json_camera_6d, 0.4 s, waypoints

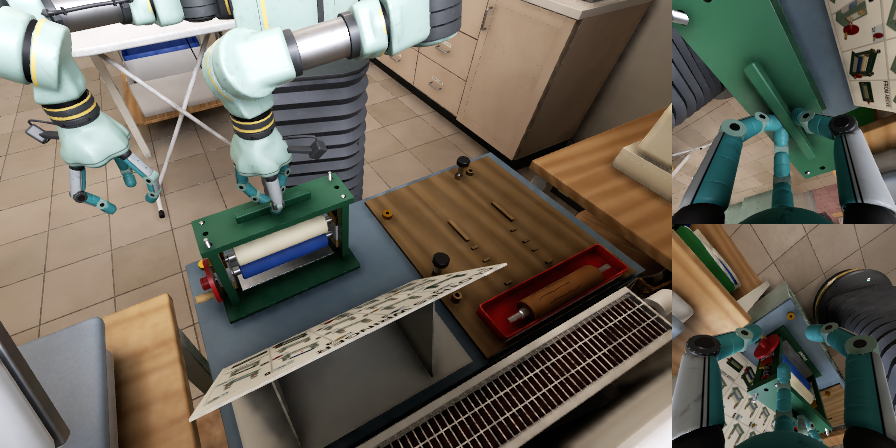R -356 -52 588, 2 65 76, 62 -60 51, 57, tips 0 -37 146, 32 18 145, -31 18 145. L -114 -40 607, 2 66 75, 44 67 -60, 9, tips 0 17 146, 5 -8 143, -6 -8 143. Base. Camera 1369, -2 -66 -75
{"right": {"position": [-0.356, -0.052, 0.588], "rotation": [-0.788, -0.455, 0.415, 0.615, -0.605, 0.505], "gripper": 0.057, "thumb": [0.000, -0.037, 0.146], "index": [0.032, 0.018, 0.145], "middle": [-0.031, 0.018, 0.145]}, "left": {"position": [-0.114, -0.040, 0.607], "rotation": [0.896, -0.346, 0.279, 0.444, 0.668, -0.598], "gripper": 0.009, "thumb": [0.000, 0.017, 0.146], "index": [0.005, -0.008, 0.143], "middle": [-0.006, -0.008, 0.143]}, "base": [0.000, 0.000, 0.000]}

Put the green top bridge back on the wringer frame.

{"right": {"position": [-0.330, 0.005, 0.664], "rotation": [-0.851, -0.386, 0.355, 0.524, -0.652, 0.547], "gripper": 0.058, "thumb": [0.000, -0.037, 0.146], "index": [0.032, 0.019, 0.147], "middle": [-0.032, 0.019, 0.146]}, "left": {"position": [-0.114, -0.042, 0.603], "rotation": [0.896, -0.347, 0.278, 0.444, 0.667, -0.598], "gripper": 0.026, "thumb": [0.000, 0.027, 0.146], "index": [0.017, -0.013, 0.144], "middle": [-0.018, -0.013, 0.144]}, "base": [0.000, 0.000, 0.000]}
